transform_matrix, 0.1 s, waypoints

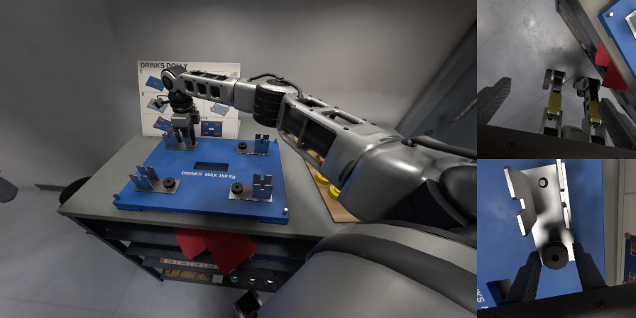R 600 -169 921, 0 0 -100, 81 -59 0, 41. L 359 179 1108, 0 0 -100, 0 -100 0, 110. Base. Head -34 42. Camera 109 -47 1259, 62 -42 -67, -56 -83 0
right matrix: 0.586 0.810 0.001 0.600 0.810 -0.586 0.002 -0.169 0.003 0.000 -1.000 0.921; gripper: 0.041
left matrix: 1.000 0.001 0.000 0.359 0.001 -1.000 -0.001 0.179 0.000 0.001 -1.000 1.108; gripper: 0.110
base: 0.000 0.000 0.000
head: -0.593 0.731

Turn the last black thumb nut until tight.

right matrix: 0.133 0.991 0.000 0.600 0.991 -0.133 0.002 -0.169 0.002 0.000 -1.000 0.921
left matrix: 1.000 0.000 0.000 0.359 0.000 -1.000 0.000 0.179 0.000 0.000 -1.000 1.108
head: -0.587 0.734
